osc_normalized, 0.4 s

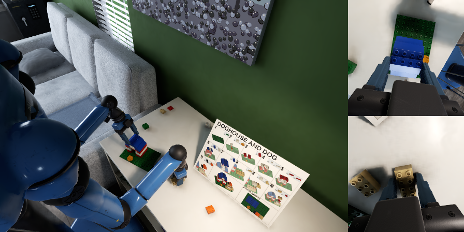R 458 -181 19, 0 0 -100, -27 -96 0, 42. L 399 119 112, 15 -40 -91, -94 -34 -1, 62. Base. Camera 126 -548 978, 45 53 -72, 76 -65 0

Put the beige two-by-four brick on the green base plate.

[0.001, -0.001, -0.007, 0.000, 0.006, -0.001, 0.55, 0.003, 0.000, -0.057, 0.000, 0.000, 0.000, -0.12, 0.000, 0.000, 0.000]
